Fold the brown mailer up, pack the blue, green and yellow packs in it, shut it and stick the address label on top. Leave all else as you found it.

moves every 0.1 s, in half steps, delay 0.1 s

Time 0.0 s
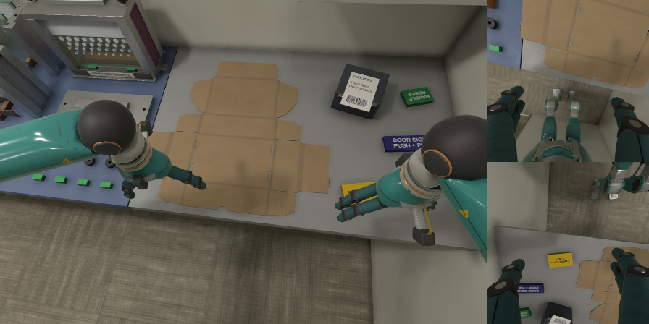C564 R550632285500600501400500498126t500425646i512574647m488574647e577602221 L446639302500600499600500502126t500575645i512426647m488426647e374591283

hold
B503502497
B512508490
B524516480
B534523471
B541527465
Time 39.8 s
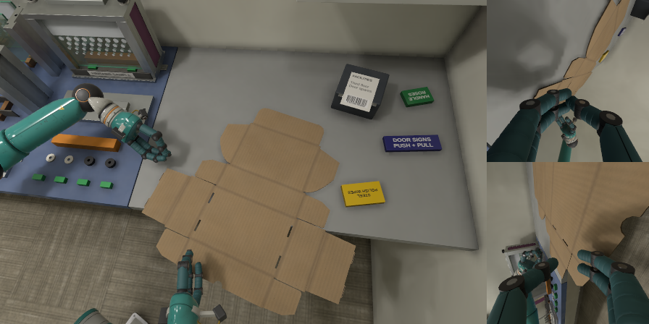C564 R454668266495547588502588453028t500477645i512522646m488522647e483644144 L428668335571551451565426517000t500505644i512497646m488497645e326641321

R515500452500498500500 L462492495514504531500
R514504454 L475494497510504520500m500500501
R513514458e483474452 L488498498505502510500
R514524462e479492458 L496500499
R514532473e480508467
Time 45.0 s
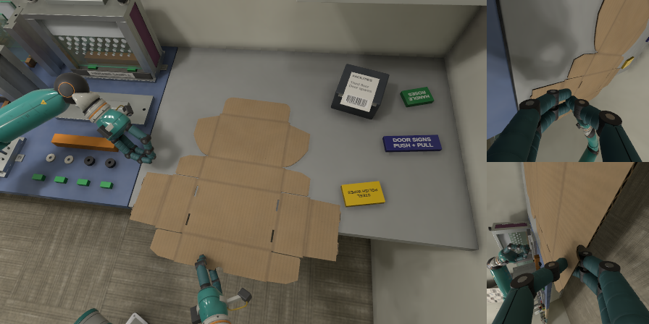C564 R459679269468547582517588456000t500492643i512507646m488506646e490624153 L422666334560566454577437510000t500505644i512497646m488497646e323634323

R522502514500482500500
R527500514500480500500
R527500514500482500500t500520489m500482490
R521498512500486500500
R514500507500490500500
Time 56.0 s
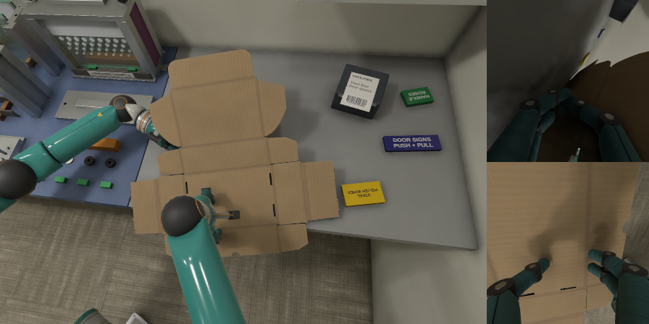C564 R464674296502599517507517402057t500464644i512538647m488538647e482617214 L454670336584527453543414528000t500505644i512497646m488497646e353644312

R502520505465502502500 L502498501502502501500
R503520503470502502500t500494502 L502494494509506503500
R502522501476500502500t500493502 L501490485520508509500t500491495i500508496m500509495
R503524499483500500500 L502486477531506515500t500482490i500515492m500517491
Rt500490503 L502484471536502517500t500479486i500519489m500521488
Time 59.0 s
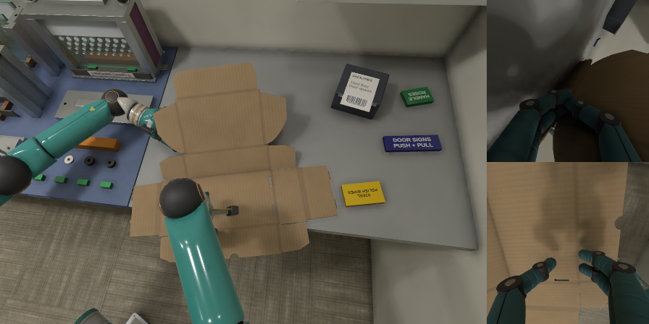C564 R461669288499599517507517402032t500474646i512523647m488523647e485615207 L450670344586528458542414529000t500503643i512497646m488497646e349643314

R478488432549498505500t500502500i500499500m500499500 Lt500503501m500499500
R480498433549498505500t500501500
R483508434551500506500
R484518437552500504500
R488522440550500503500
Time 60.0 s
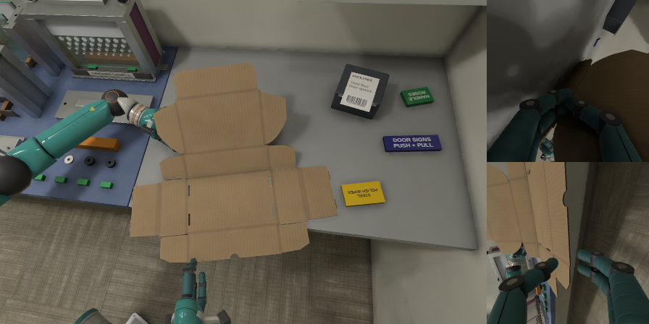C564 R454676262493552585504585448028t500477646i512522647m488522647e489624148 L450670344586528458542414529000t500504643i512497646m488497646e349643314

R499514496513500500500e475570463
R504508495e485534477 Lt500503501
Re496510494 Li500499500m500498501
hold
Rt500502500i500498500m500498500 Li500499500
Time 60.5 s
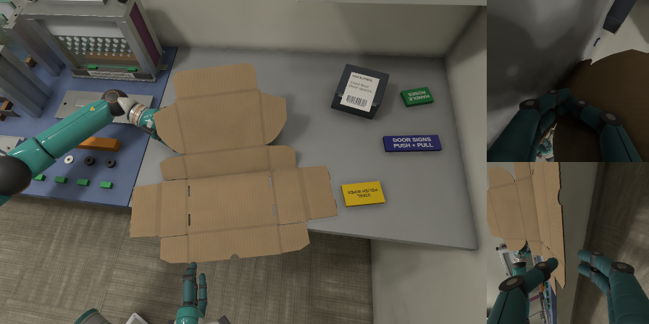C564 R454678262493547588504588453028t500477646i512522647m488522647e485634142 L450670344586528458542414529000t500505643i512496646m488496646e350643314

R502502507t500505500i500495500m500495500
R503502514t500505500i500495500 Lm500500499
R504504523t500505500i500495500m500495500e500522517 Lt500499500i500501500m500501500
R504504531t500505500i500495500m500495500e498534523 Lt500490495i500509496m500509496
R504504531t500505500i500495500m500495500e499530525 Lt500482489i500516492m500516492
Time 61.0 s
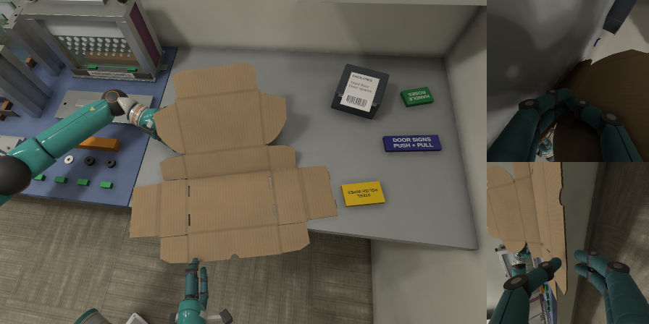C564 R455678268493547588504588453014t500484645i512515647m488515647e485638146 L450670344586528458542414529000t500504642i512497646m488497646e350643314

R504504525t500505500i500495500m500495500e500522519 Li500514492
R503504516t500505500i500495500m500495500e498518512 Lt500491495i500508496m500508496
Rt500505500i500495500m500495500e497514503 Lt500498499i500502499m500502499
Rt500505500i500495500m500495500 Lt500504502i500497501m500497501
Rt500501500i500494500m500495500 Lt500504502i500497501
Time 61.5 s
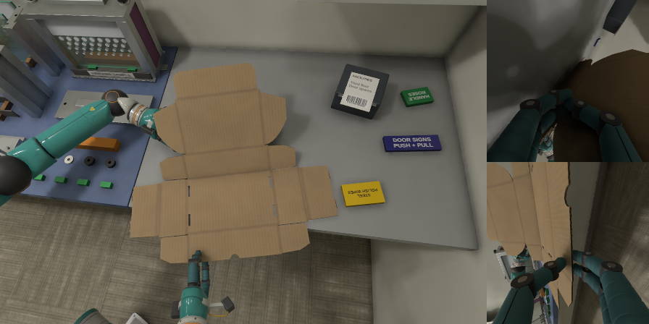C564 R455679270493547588504588453002t500490646i512509647m488509647e485643149 L450670344586528458542414529000t500504642i512497646m488497646e350643314

Rt500506497i500495498m500495498
Rt500516492i500488494m500488494
Rt500525485i500482490m500482490
Rt500525485i500481490m500482490
Ri500481490m500481490
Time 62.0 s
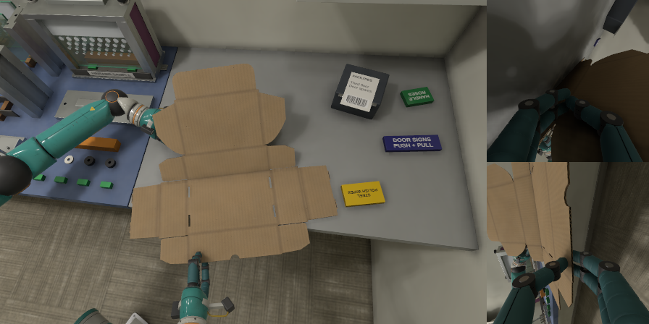C564 R455679270493547588504588453000t500493644i512507646m488507646e485643149 L450670344586528458542414529000t500506643i512496647m488496646e350643314

Rt500523487 Li500501500
Rm500480490
Ri500480489 Lm500501500
Lt500500501
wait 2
R500500500 L503498492504500501500i500501500
R500498500e497506497 L506496483508502503500
R500496500e495510496 L508494471512506507500t500499500
R500496500e494510498 L512492462517506511500i500502499m500502500
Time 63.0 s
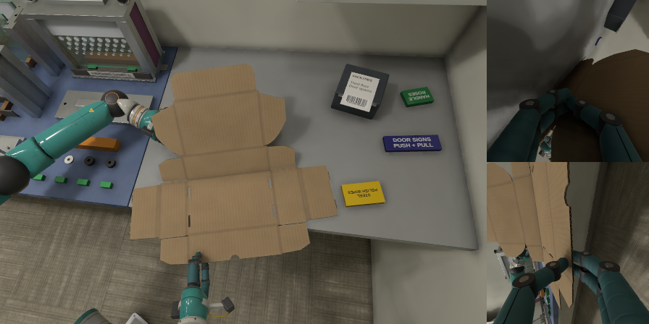C564 R456679270493547588504588453000t500493644i512507646m488508646e484644148 L451669339584534458546414521000t500505644i512496647m488496647e347644315

R499496502e496508499 L513490458519506511500
Re497510497 L514488456521506512500t500499500i500503499m500503499
R502498501 L510488459526502516500t500490495i500509495m500509495
L505488462532498518500t500481489i500516491m500515491
L502488465534494519500t500478486i500519489m500518489
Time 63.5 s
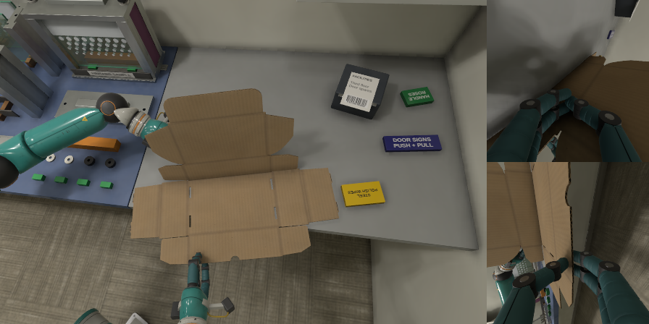C564 R456678270493547588504588453000t500493644i512508646m488508646e483645148 L454666329577555468558419499000t500502642i512498645m488499645e341639319

Rt500521488m500480489 L501490467535490521500m500517490
L501492468534488525500t500481488m500516491
L502496471530486528500t500483489i500516491e517450506
L503498474528484527500t500488493i500511494m500511495
R499498504 L503498474528482527500t500494497i500506497m500506498
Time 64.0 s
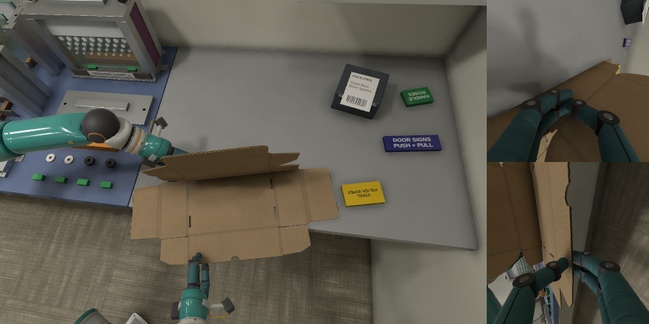C564 R456678270493548588504588453000t500493644i512507646m488508646e483645148 L454665323565576494575435486000t500501642i512499645m488499645e342626322

L503502474525480530500t500501500i500501500m500501500
L505508470521480531500t500504501i500498501m500498501
L505512474516482527500
L505518481510486519500
L502520488505492510500
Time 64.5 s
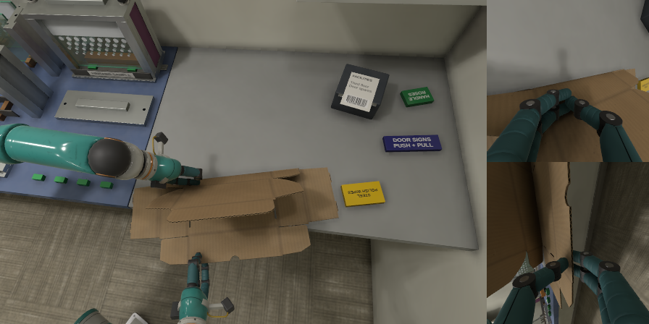C564 R456678270493547588504588453000t500493644i512507646m488508646e483645148 L454668316544588519590457490000t500505643i512497646m488498646e355618318

L501522492t500501500
L499524496
L500528494m500497501
L502528494t500501500
L503528492m500494503
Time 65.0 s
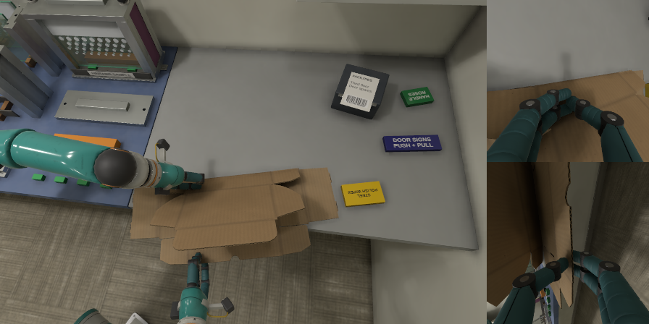C564 R456678270493547588504588453000t500493644i512507646m488508646e483645148 L454670316543588520590458491000t500507643i512497646m488502643e355619317

hold
hold
L502524494i500501500
Lt500501500m500492504
hold
